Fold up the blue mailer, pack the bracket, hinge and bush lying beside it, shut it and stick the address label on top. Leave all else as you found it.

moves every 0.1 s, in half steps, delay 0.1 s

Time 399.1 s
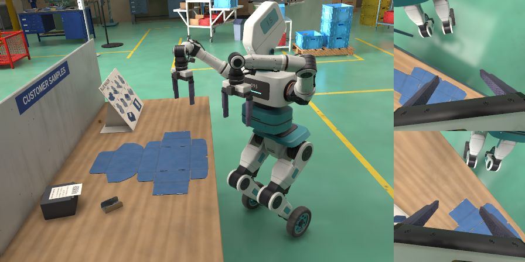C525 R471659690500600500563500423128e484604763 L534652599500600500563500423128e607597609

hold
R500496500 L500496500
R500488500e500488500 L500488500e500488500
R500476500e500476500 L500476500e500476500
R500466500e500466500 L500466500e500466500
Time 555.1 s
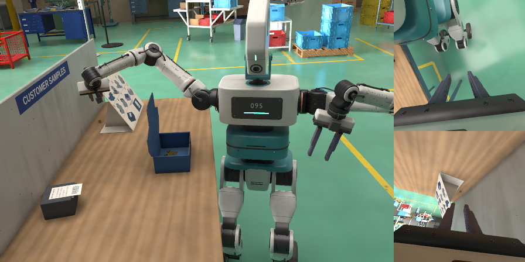C525 R370631635474561575406500467028e442582636 L604663534474597504595526483052e686625557

L498500500 B503500560
R500500502 B503500557
B503500553
B503500549
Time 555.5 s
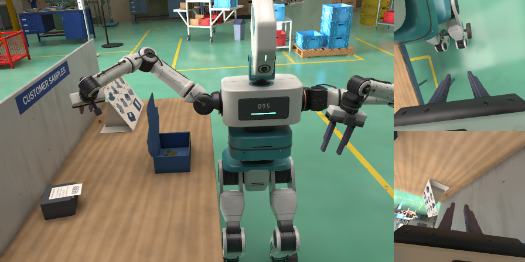C525 R369631598460561568413500450028e440582612 L618663542474597499597526501052e695625581

B502500546
B502500542
B502500538
B502500533
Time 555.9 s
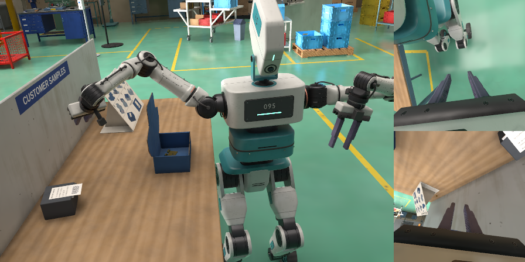C525 R373631570451561562422500438028e441581594 L628663550474597496595526515052e698625599

R500502502 B501501529
B501501525
L500500500 B501500521
B501499516
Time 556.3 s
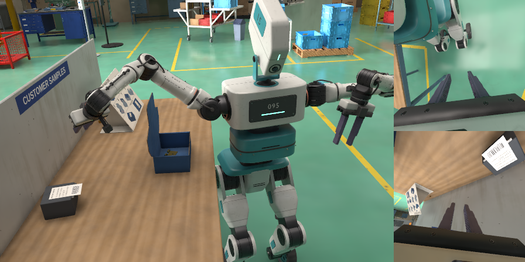C525 R378631553445561557428500431028e444582583 L634663556475597493594526523052e699625611

R498500502 L498500498 B500500511
B500500507
hold
B493500495
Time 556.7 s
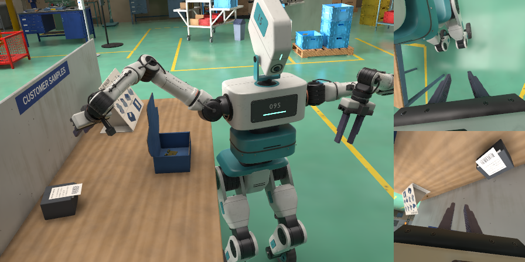C525 R380631546443561555430500428028e445581579 L635663558475597492593526527052e699625616

B481500484
B468501474
L498498504500502500500 B457502465
R498500504 B448502458
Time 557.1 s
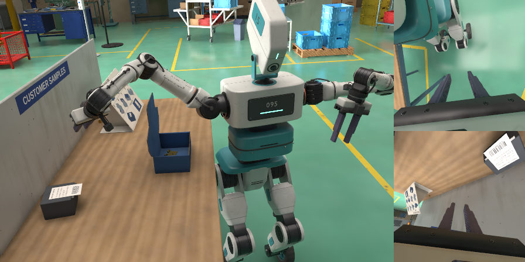C525 R376631561446561558427500431028e442581591 L631663562475597494594526523052e697625617

B442502453
B439502450
R500500502 B439503450
B443503453
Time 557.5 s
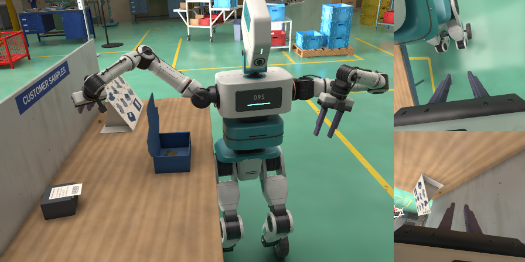C525 R365631612454561564418500442028e435581632 L618663577474597498596526509052e691625622

B449502459
B458502466
R502500496 B469501474
B482500484
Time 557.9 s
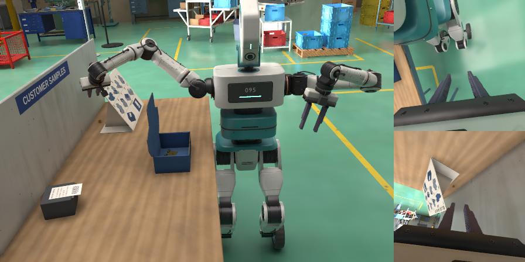C525 R362631660463562569412500453028e434581671 L609663593474597501597526496052e687625627

R501500492500500500500
hold
L502502498
hold
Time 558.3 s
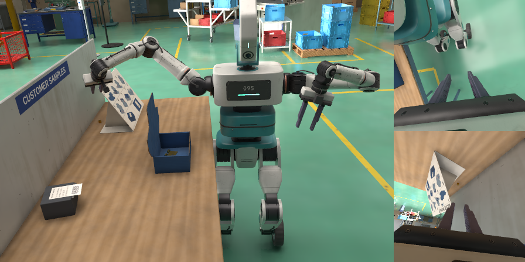C525 R362631669465562570410500455028e434582679 L607663595474597502596526494052e686625628

hold
hold
R489534511502502500500
R480566522502504500500
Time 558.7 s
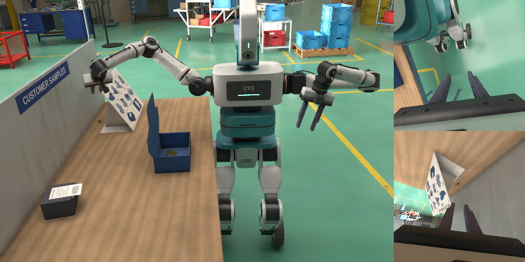C525 R362631669465562570410500456028e434582679 L607663595474597502596526494052e686625628

R476580526502506500500
R476578526502506502500
R478578526502504502500
R478578526502504500500
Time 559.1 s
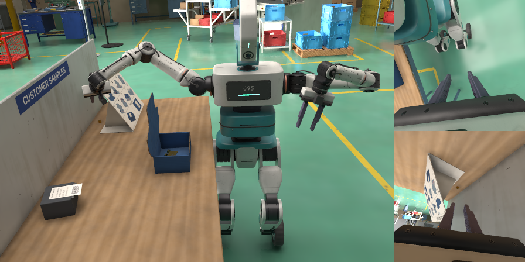C525 R357647674467560573409500459028e429588679 L607663595474597502596526494052e686625629

R476576528502506500500
R475576530504506502500
R477574532504504502500
R479572536504504502500
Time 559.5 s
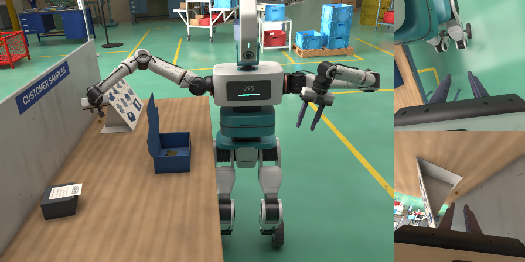C525 R352664681470558576407500463028e424597677 L607663595474597502596526494052e686625629

R481572539504504502500
R479570540504504502500
R480560549504504502500
R483548557506504502500
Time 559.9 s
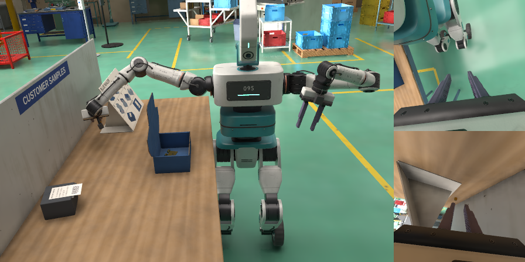C525 R348680689472555579406500467028e420606674 L607663595474597502596526494052e686625629

R487532555
R490522549502500500500
R492516544502500500500
R493514536
